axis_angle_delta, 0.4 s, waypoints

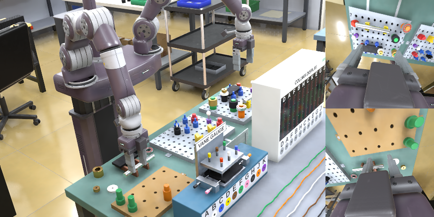R 432 -281 103, 0 1 -100, 0 -100 -1, 43. L 403 423 216, 0 0 -100, 0 -100 0, 94. Base. Camera 1320 -1019 892, -63 63 -46, 74 67 -10

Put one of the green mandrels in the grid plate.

right position: 1.3 -10.4 -1.5; rotation: -0.99 -0.12 -0.08 0.6
left position: 0.0 -0.1 0.0; rotation: 0.83 -0.56 0.04 0.1
base: 0.0 0.0 0.0
